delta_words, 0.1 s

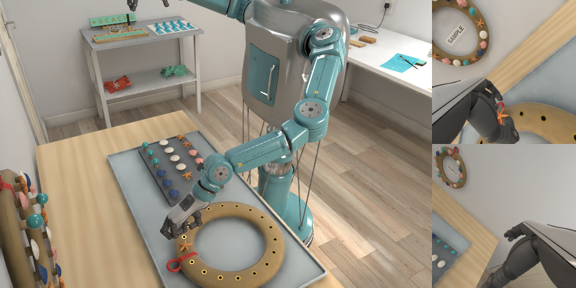R -225 285 1232, 0 100 0, -89 0 -45, 96, tips 15 -12 123, 21 106 124, 4 106 125. L -91 753 643, 0 100 -2, 84 1 55, 25, tips 17 -19 106, 16 -75 108, 6 -43 73. Base. Camera 820, 0 57 82, 100 0 0

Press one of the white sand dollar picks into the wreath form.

R right 0 L left 5 up 2 away 47 cw 5 open 1t500500500i500500500m500500501
